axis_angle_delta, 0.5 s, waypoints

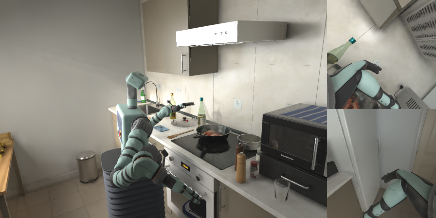R 81 -736 233, 70 14 -70, 20 -98 0, 81, tips 13 -11 103, 18 88 104, 3 90 105. L 508 212 298, 43 -89 17, -89 -44 -7, 81, tips 13 10 103, 18 -89 104, 3 -89 105. Base. Camera -205 -1387 741, 29 92 -26, 95 -31 -5

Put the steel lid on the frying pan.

right position: 0.1 -0.3 -0.2; rotation: 0.85 0.52 -0.02 0.2; thumb: 0.0 0.0 0.1; index: 0.0 0.1 0.0; middle: 0.0 0.0 0.0
left position: 0.1 -0.3 0.0; rotation: 0.86 0.50 0.09 0.2
base: 0.1 1.3 -2.7
